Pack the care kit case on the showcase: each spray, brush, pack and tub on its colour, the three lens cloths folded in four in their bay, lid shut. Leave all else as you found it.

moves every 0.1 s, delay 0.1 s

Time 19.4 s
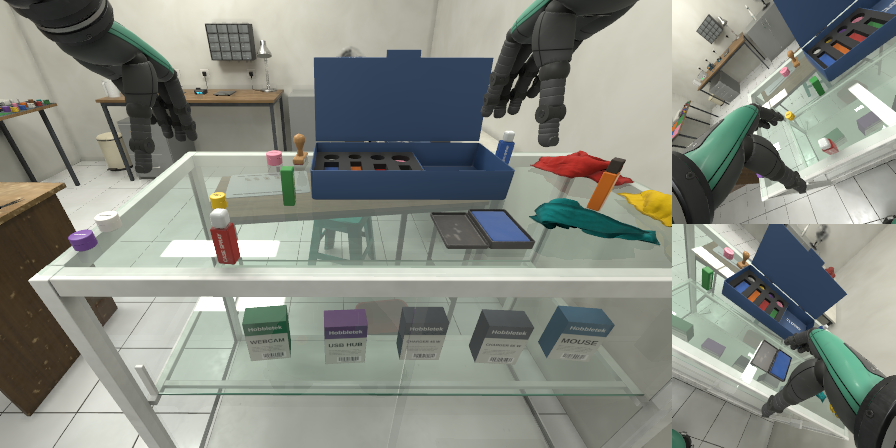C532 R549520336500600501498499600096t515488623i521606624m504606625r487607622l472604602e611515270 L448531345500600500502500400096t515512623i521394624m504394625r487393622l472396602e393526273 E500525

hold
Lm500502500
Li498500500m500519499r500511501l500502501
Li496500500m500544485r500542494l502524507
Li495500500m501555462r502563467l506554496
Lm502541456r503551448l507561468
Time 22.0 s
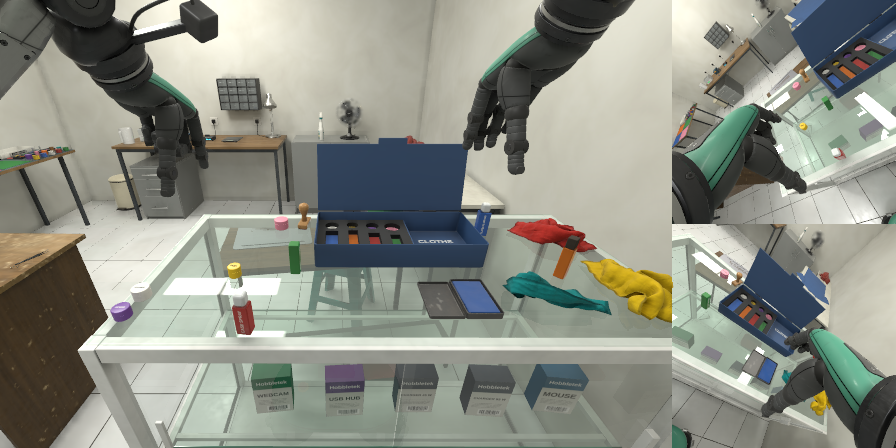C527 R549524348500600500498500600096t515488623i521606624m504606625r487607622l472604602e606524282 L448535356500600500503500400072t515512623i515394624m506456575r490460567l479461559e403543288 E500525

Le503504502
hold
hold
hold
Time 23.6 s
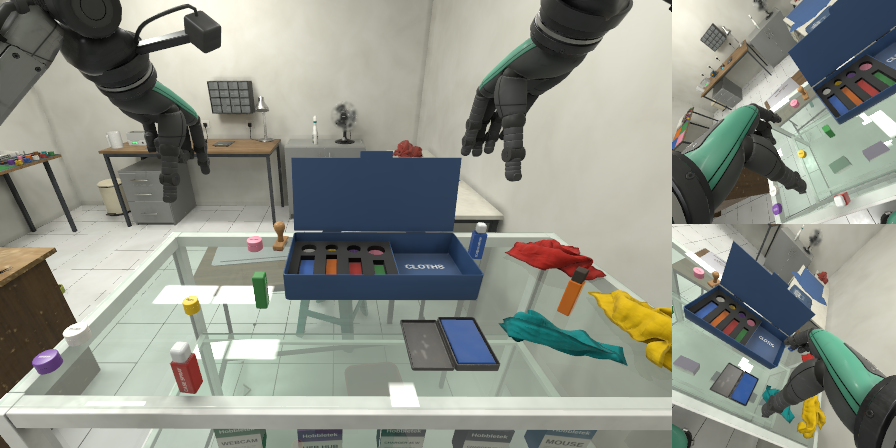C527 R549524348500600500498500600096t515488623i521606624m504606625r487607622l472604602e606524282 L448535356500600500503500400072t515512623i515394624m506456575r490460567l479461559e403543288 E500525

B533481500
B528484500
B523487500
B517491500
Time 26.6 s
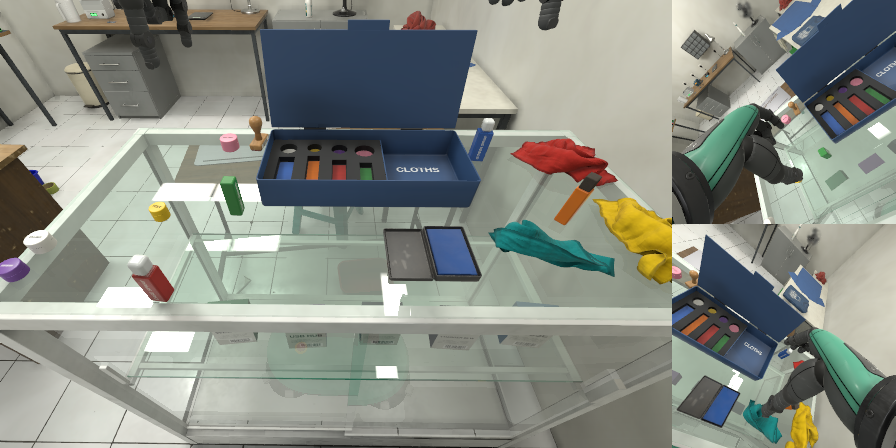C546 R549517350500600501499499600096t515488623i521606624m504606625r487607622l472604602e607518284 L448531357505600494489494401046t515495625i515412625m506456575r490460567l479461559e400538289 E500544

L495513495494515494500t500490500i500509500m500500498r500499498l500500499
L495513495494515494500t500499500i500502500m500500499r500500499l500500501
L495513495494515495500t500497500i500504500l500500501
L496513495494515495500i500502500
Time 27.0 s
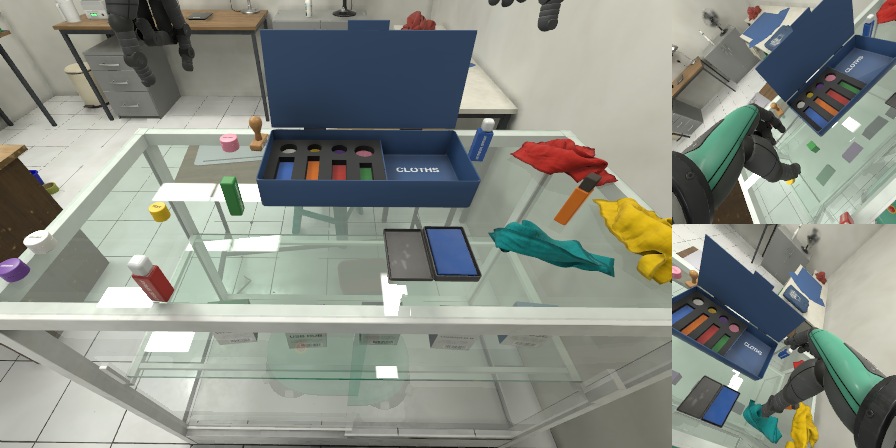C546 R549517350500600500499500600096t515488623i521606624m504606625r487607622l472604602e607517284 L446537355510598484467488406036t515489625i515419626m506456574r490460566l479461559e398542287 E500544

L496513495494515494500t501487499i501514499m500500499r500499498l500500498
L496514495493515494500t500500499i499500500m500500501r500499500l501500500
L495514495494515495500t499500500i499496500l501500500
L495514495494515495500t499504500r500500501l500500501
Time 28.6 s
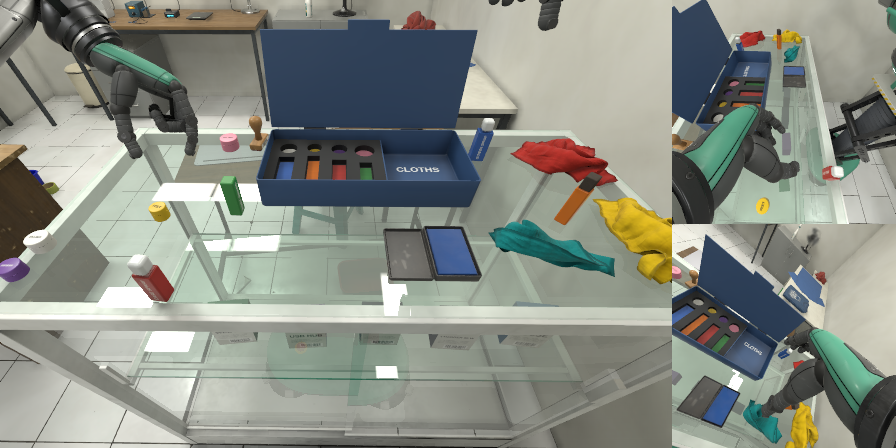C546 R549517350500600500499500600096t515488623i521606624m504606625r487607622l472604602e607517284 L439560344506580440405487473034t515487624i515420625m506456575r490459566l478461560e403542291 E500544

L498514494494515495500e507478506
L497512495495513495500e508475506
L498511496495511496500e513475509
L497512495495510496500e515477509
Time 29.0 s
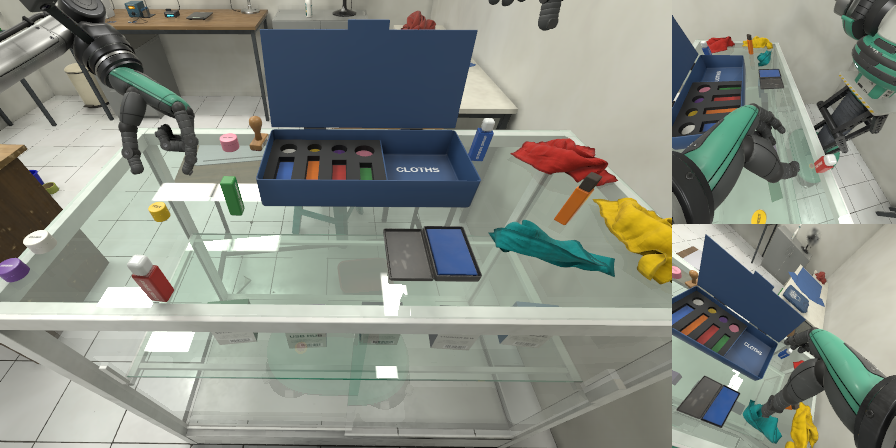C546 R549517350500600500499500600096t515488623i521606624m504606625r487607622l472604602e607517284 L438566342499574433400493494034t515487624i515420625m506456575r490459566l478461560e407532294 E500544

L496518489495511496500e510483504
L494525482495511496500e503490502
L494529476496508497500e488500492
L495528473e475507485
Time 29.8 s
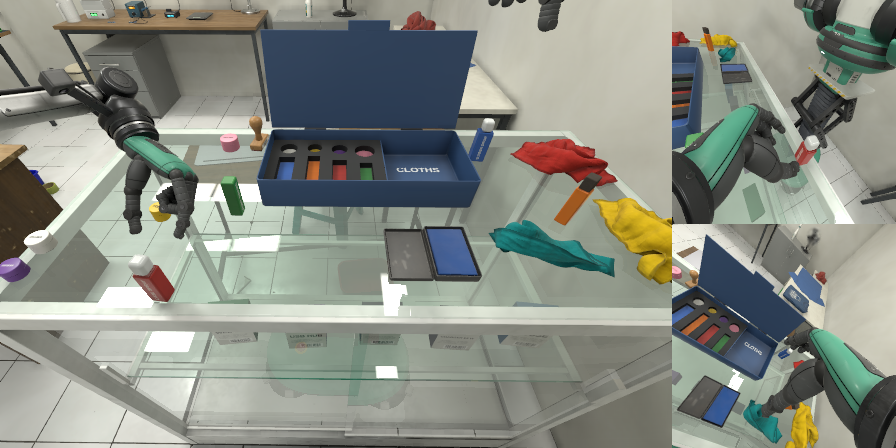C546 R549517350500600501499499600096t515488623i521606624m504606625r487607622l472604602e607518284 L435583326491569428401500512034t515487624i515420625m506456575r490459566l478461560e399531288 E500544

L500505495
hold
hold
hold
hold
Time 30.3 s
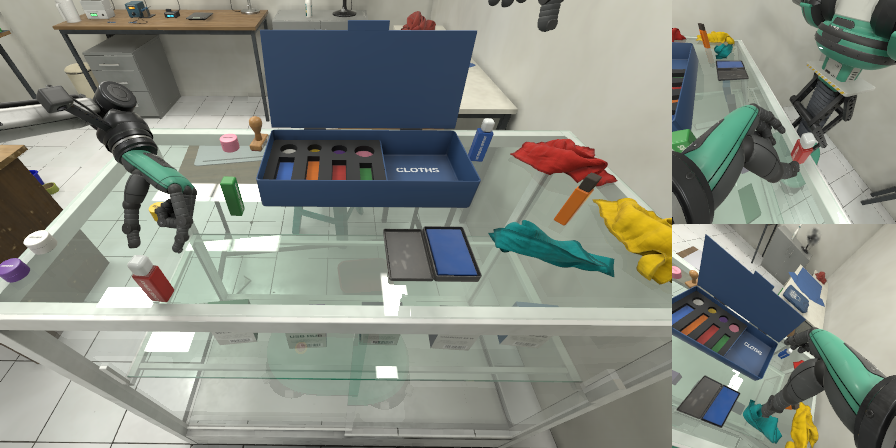C546 R549517350500600500499500600096t515488623i521606624m504606625r487607622l472604602e607518284 L435585324492569428401500512034t515487624i515420625m506456575r490459566l478461560e398532287 E500544

L499502497
L499505495
L499509492
L499511489
L498511488
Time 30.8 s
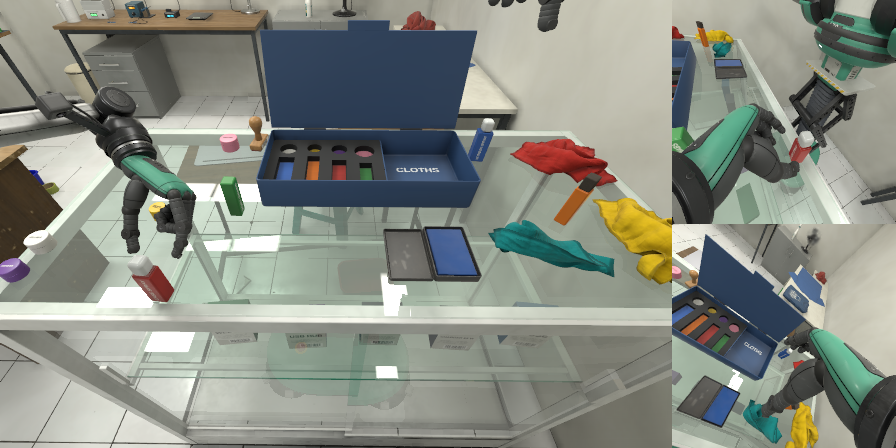C546 R549517350500600500499500600096t515488623i521606624m504606625r487607622l472604602e607518284 L434588322491569428401500512034t515487624i515420625m506456575r490459566l478461560e396533285 E500544

L498511488
L499509490
L499507493500501500500
hold
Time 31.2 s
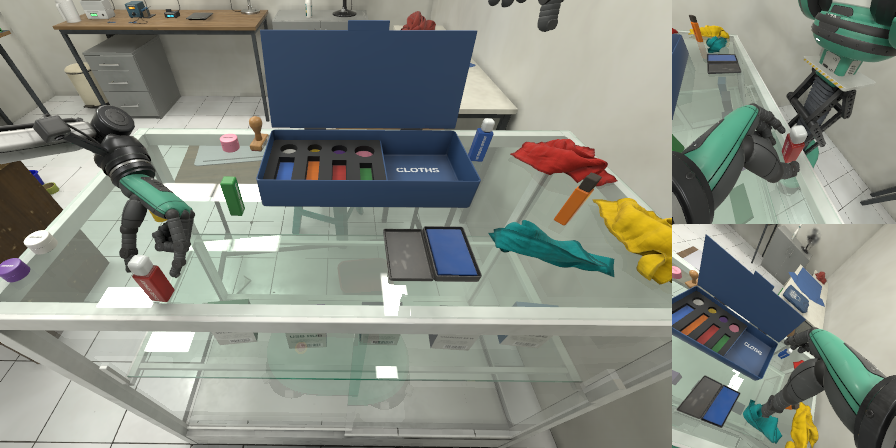C546 R549517350500600500499500600096t515488623i521606624m504606625r487607622l472604602e607518284 L434592317491569429401500512034t515487624i515420625m506456575r490459566l478461560e393534283 E500544

L500501499
hold
hold
Lt500494500i500505500
hold
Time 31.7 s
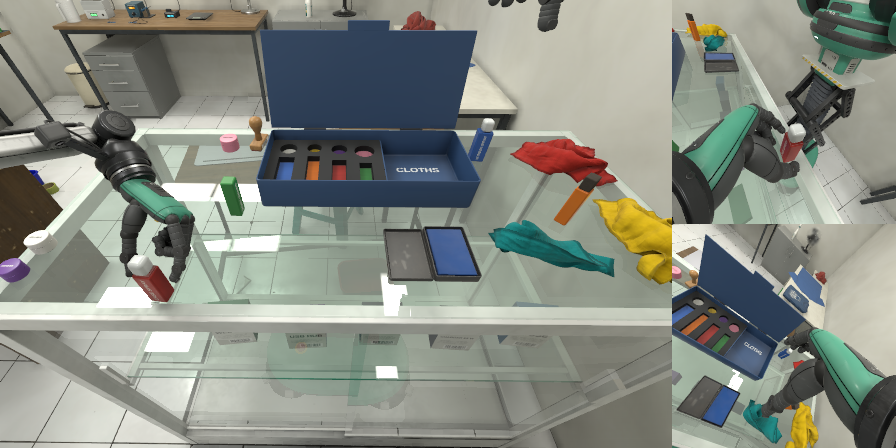C546 R549517350500600500499500600096t515488623i521606624m504606625r487607622l472604602e607518284 L434593317491569429401500513032t515486624i515421626m506456575r490459566l478461560e393534283 E500544

Li500505500
Lt500496500i500505500
Lt500496500i500506500
Li500506500
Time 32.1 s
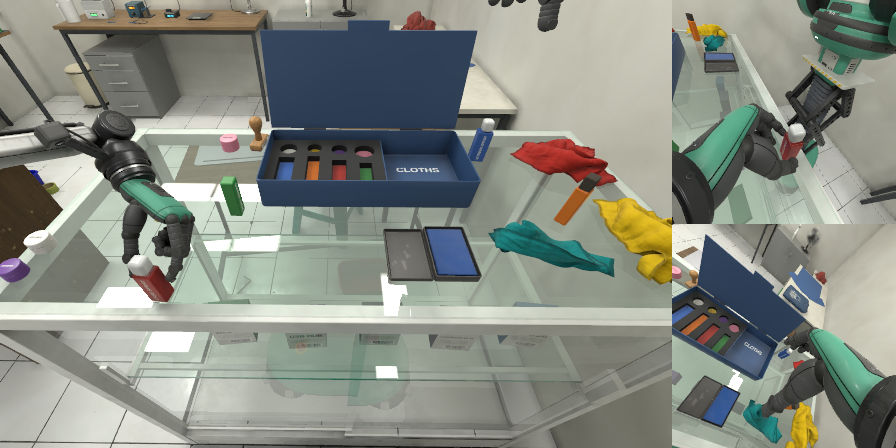C546 R549517350500600500499500600096t515488623i521606624m504606625r487607622l472604602e607518284 L434593317491569429401500513022t515479624i515427626m506456575r490459566l478461560e393534282 E500544

Lt500496500i500506500
Lt500496500i500506500
Lt500496500i500506500
Lt500496500i500506500
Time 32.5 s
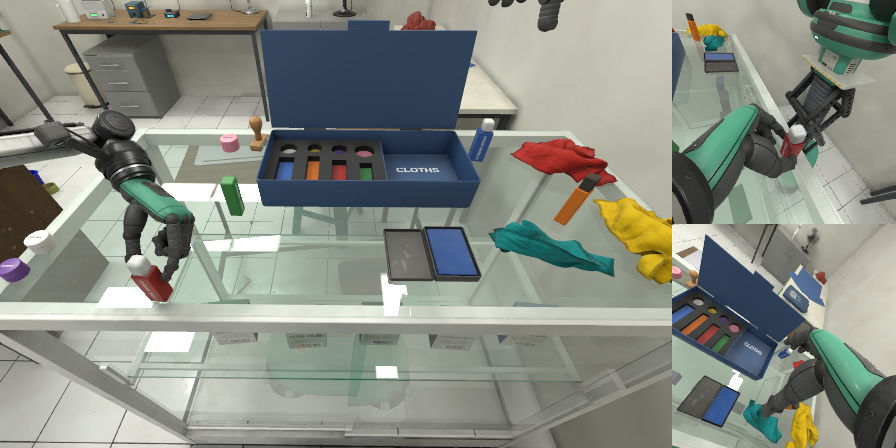C546 R549517350500600500499500600096t515488623i521606624m504606625r487607622l472604602e607518284 L434593317491569429401500513015t515475624i515434626m506456575r490459566l478461560e393534283 E500544

Lt500499499i500503499
Lt500494499i501507498m500500499r500500499l500500499
Lt501488497i502512496m500500497r500500497l501500497
Lt501484496i502514496
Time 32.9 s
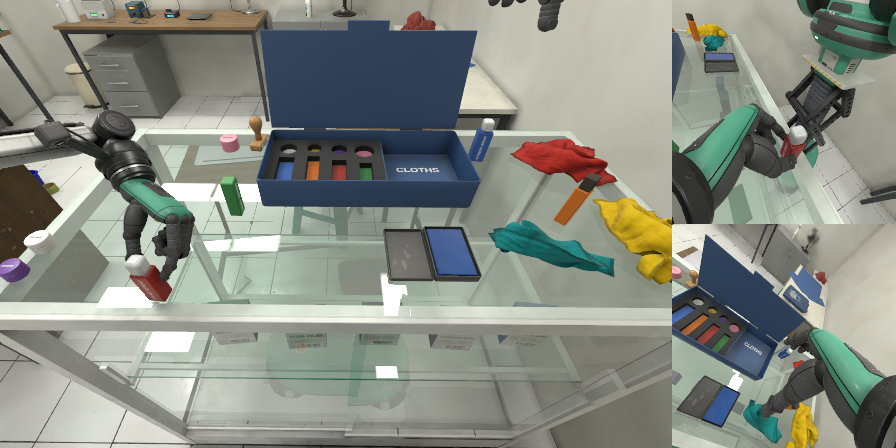C546 R549517350500600500499500600096t515488623i521606624m504606625r487607622l472604602e607518284 L434593317491569429401500513014t515475624i515436625m506456573r490460565l479461559e393534283 E500544

Li502513496m500500497r500500497l501499497
Li502514496m500500497r500500497l501500497
Lm500500497l500500498
Lm500500497r500500497l500500498
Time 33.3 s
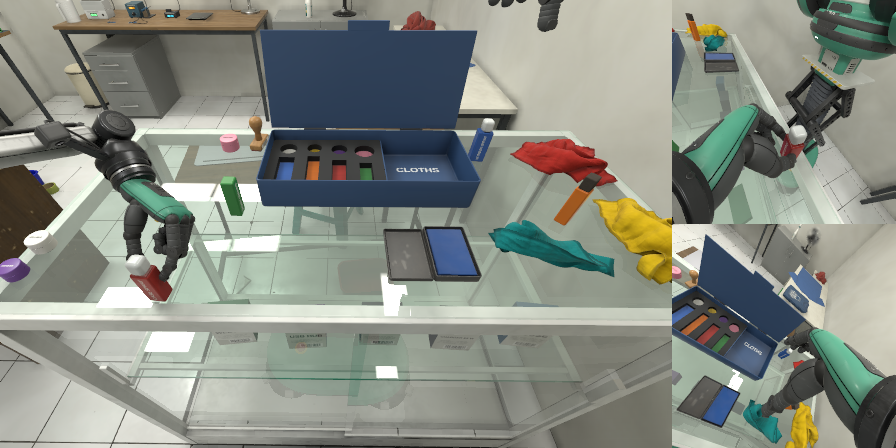C546 R549517350500600500499500600096t515488623i521606624m504606625r487607622l472604602e607518284 L434593317491569429401500513013t515474624i515436625m506456569r490460561l479461555e393534283 E500544

hold
L500497499m500500497r500499497l500499498
L500491499
L500484500m500500497r500499498l500499498
L500477500e497490496
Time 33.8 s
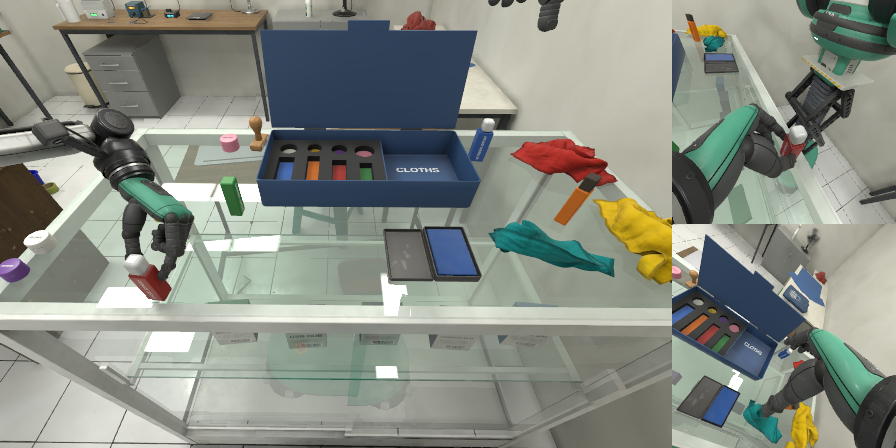C546 R549517350500600500499500600096t515488623i521606624m504606625r487607622l472604602e607518284 L434591317491569429401500513013t515474624i515436625m507456566r490459558l478459553e392533282 E500544

L501470500501500500500m500500497r500499498l500499499e497485496
L502464501502500500500
L508463506505499500500
L517470514510499500500
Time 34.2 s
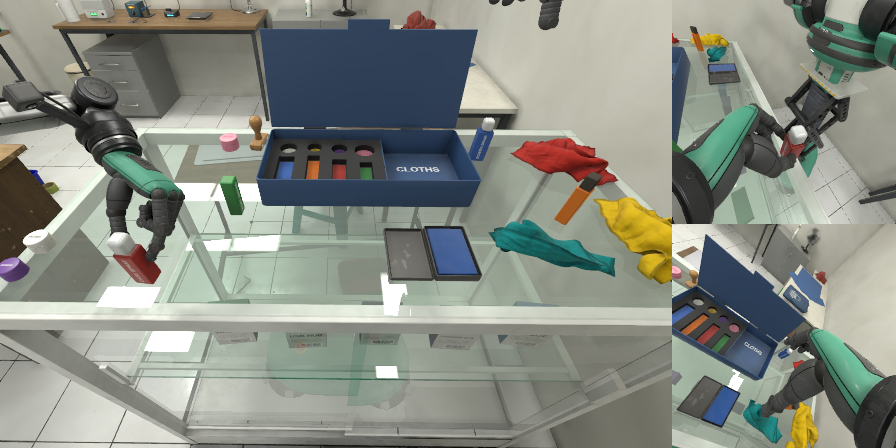C546 R549517350500600500499500600096t515488623i521606624m504606625r487607622l472604602e607517284 L434578317491571430401500512013t515474624i515436625m507456563r490458556l478458551e391527280 E500544

L523479520515499499500
L526489522517499499500
L526494522517499499500
L526496521517499498500e507491506
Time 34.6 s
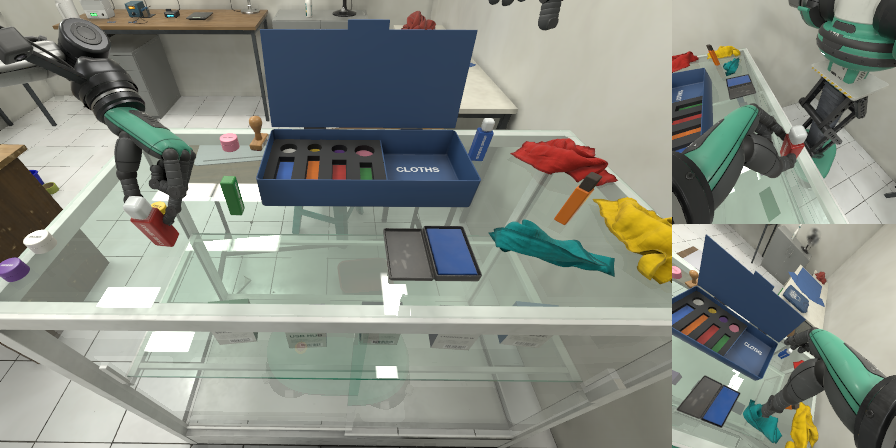C546 R549517350500600500499500600096t515488623i521606624m504606625r487607622l472604602e607517284 L444571326493585447401498511013t515474624i515436625m507456563r490458556l478458551e394523282 E500544

L526496521517499498500
L526496521517499499500
L526497521518499499500
L526497522518499498500
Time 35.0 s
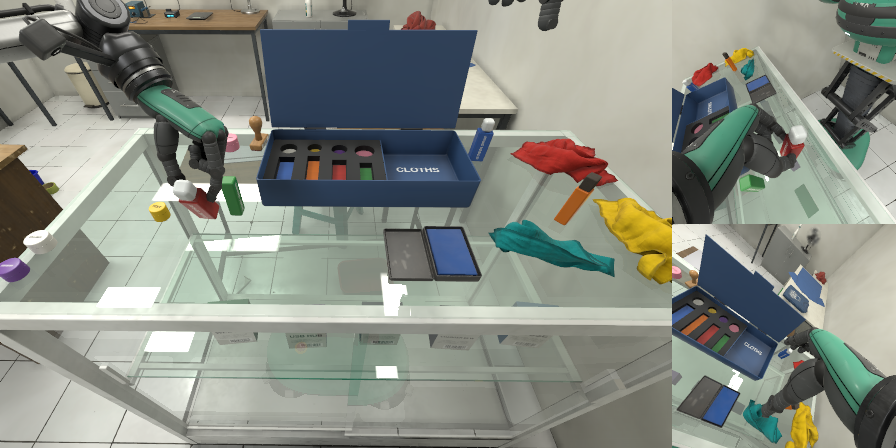C546 R549517350500600500499500600096t515488623i521606624m504606625r487607622l472604602e607517284 L456570338494596472400497509013t515474624i515436625m507456563r490458556l478458551e396521284 E500544

L526497522518498498500
L526497521517498498500e506492503
L526496521517499499500e507493504
L526497521518499499500e506496504
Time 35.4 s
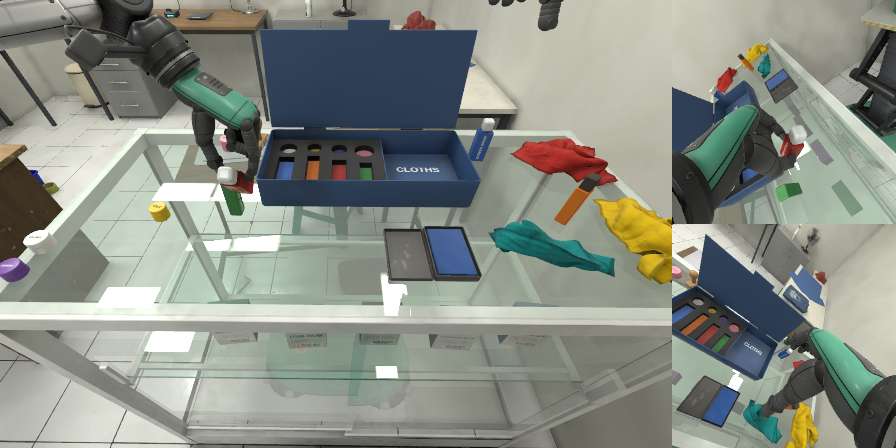C546 R549517350500600500499500600096t515488623i521606624m504606625r487607622l472604602e607517284 L467568349496600497400497506013t515474624i515436625m507456563r490458556l478458551e399518286 E500544

L526498521518499498500e506496504
L525498522518499498500
L525498522517499499500
L526498521517498499500
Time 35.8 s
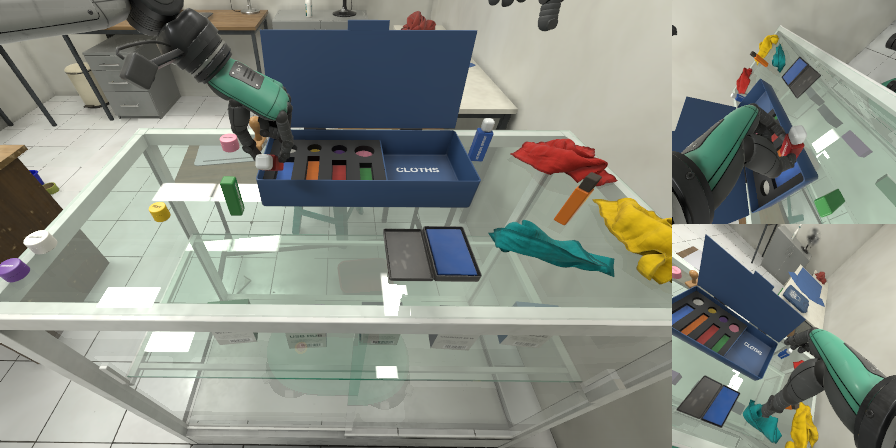C546 R549517350500600500499500600096t515488623i521606624m504606625r487607622l472604602e607517284 L477568358498598519400497505013t515474624i515436625m507456563r490458556l478458551e403517288 E500544

L526498521518499498500
L526498521518499498500
L526499522518499499500e513495507
L526499522518498499500e515492507
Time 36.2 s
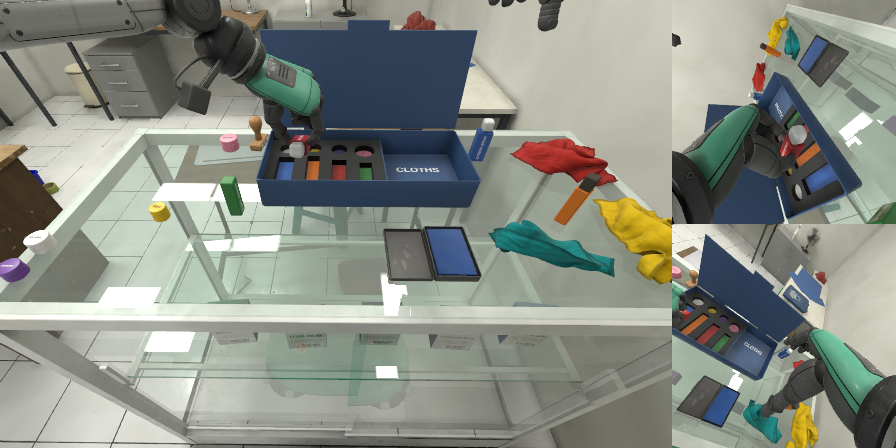C546 R549517350500600500499500600096t515488623i521606624m504606625r487607622l472604602e607518284 L488567368499590543400498502013t515474624i515436625m507456563r490458556l478458551e408516291 E500544

L525501523518498499500e516495508
L525504523518499499500e518496509
L521515519515499499500e518496508
L514527513510499499500e515502508
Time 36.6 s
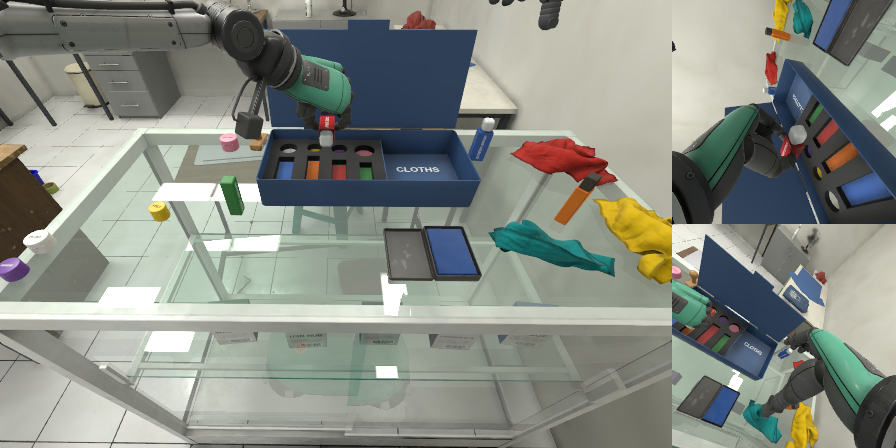C546 R549517350500600501499499600096t515488623i521606624m504606625r487607622l472604602e607517284 L500568379499575566400499500013t515474624i515436625m507456563r490458556l478458551e415514295 E500544

L507534507505500499500e511506507
L502533503e507507505
L499526500e505506504
L499520499e503506503
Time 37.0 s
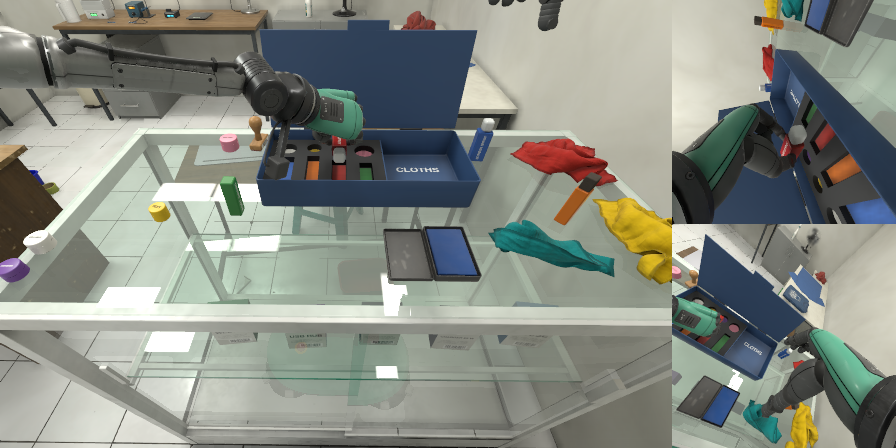C546 R549517350500600500499500600096t515488623i521606624m504606625r487607622l472604602e607518284 L502580381499572569400499500013t515474624i515436625m507456563r490458556l478458551e419516297 E500544

L500511500e502504502
L499505500e500501500
hold
hold
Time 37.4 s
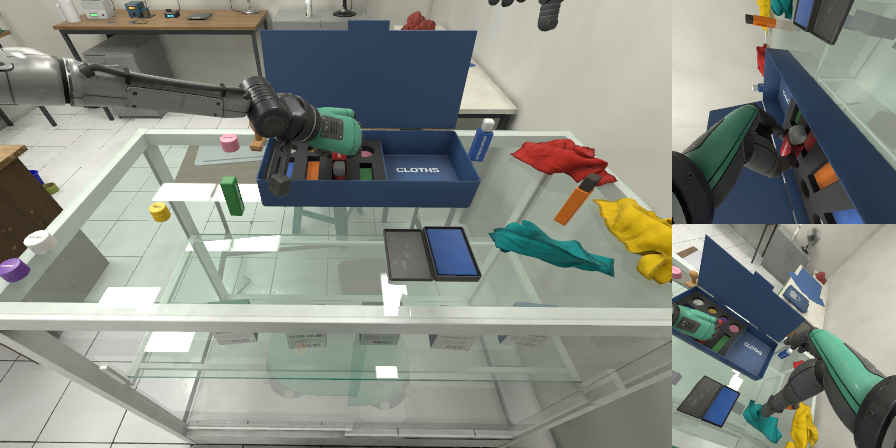C546 R549517350500600500499500600096t515488623i521606624m504606625r487607622l472604602e607517284 L502584381499572569400499500013t515474624i515436625m507456563r490458556l478458551e419517298 E500544

hold
hold
L500500499501500500500e498503500
L501501498e497505500
L501503496e496507500
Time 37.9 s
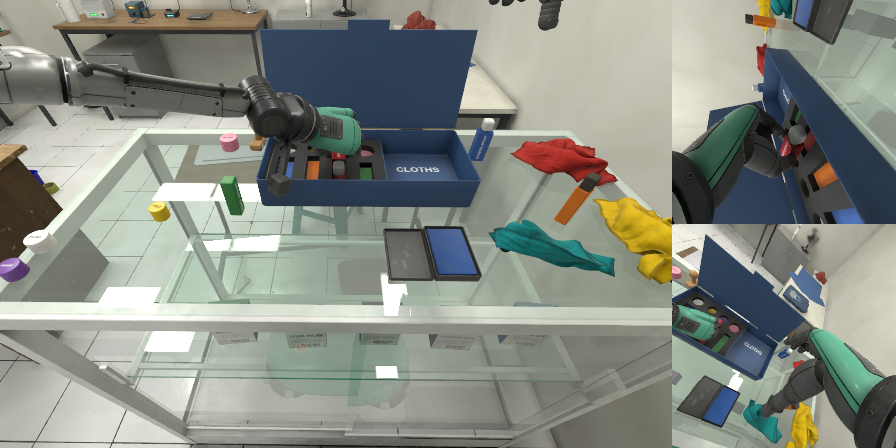C546 R549517350500600500499500600096t515488623i521606624m504606625r487607622l472604602e607517284 L502584381499572570400499500013t515474624i515436625m507456563r490458556l478458551e418518298 E500544

L501504495501500499500e494507499
L500504495
L500503496
L500506496
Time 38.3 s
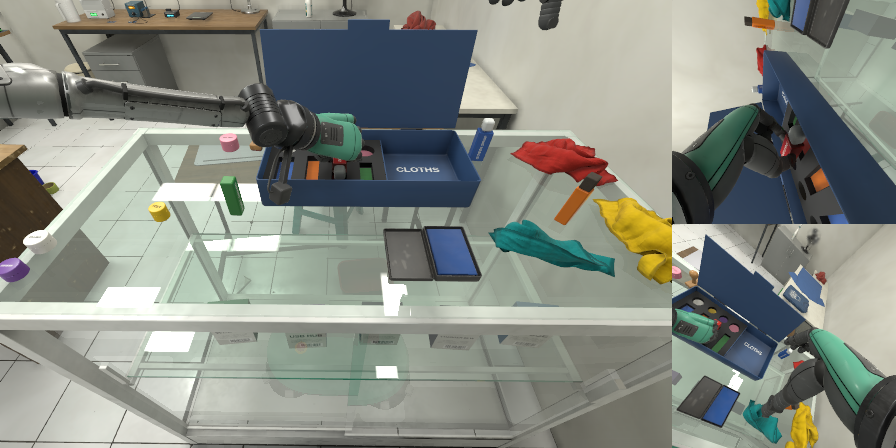C546 R549517350500600501499499600096t515488623i521606624m504606625r487607622l472604602e607518284 L502586379500571571400500500013t515474624i515436625m507456563r490458556l478458551e417521298 E500544

L500507498
L500506499
L500506500
L500504500t502486497m500499500r499499500
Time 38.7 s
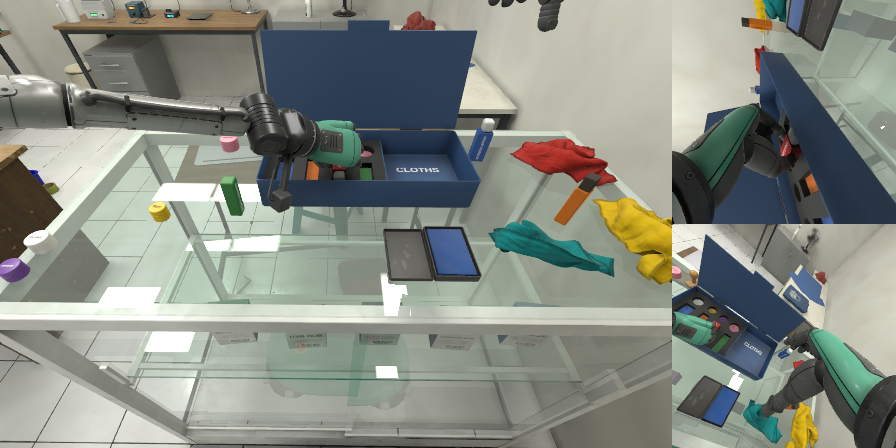C546 R549517350500600500499500600096t515488623i521606624m504606625r487607622l472604602e607518284 L502589379500571570400500500013t515474624i515436625m507456563r490458556l478458551e417523298 E500544

L500503500
hold
hold
hold
